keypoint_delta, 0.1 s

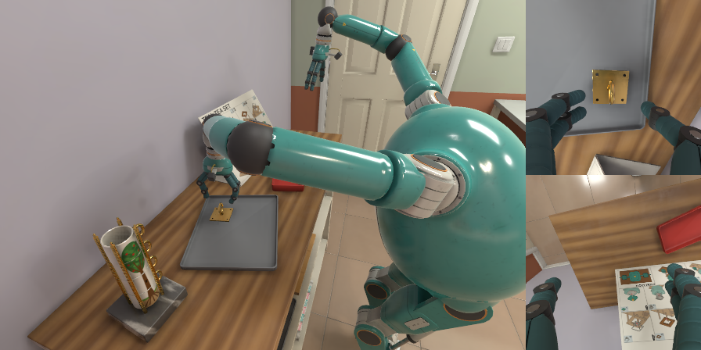R 210 260 1145, -12 99 7, -50 0 -87, 126, tips 0 -75 146, 12 74 147, -12 74 147. L -166 491 681, -10 100 0, -99 -10 14, 68, tips 0 43 146, 12 -42 147, -12 -42 147. Base. Camera 574, -3 53 85, 100 5 0

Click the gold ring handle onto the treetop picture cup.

R500500500 L499518497523503500479498505t500488500i500512500m500512500 B500500500
